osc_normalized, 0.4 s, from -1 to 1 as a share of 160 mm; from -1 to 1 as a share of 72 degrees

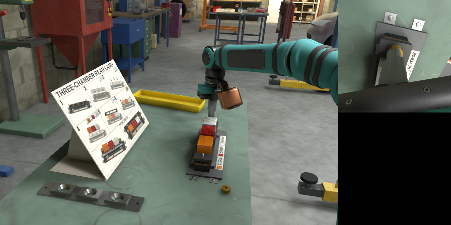R 235 -641 87, 0 0 -100, -100 -5 0, 0. Camera 604 386 546, -18 -90 -39, -98 18 3

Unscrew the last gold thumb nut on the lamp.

[0.002, -0.003, 0.128, 0.001, -0.001, -0.091, 1.00]
